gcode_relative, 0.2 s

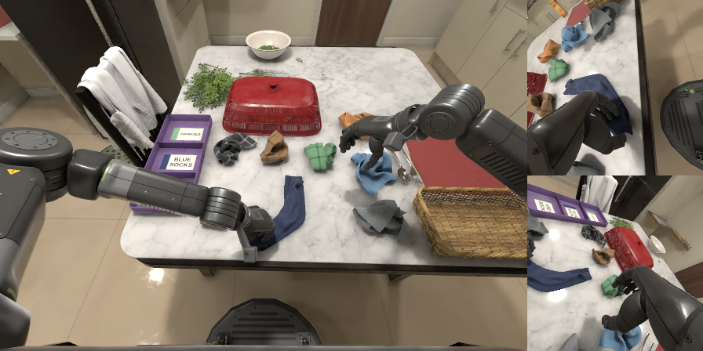R 464 -232 207, 0 0 -100, 82 57 0, 57, tips 15 11 124, 21 82 125, 4 83 125, -13 83 122, -27 85 109. L 314 23 25, -11 19 -98, -48 85 22, 36, tips 15 -21 124, 21 -73 126, 4 -72 125, -12 -73 122, -28 -75 109. Base. Head 0 52. Camera 78 -1 643, 60 0 -80, 0 -100 0

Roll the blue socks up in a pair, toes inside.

T1 G91 G1 X0.0 Y0.0 Z0.0 A0.0 B0.0 C0.0 S56.1
T2 G91 G1 X0.3 Y-0.2 Z-0.8 A0.1 B0.1 C-0.1 S36.2
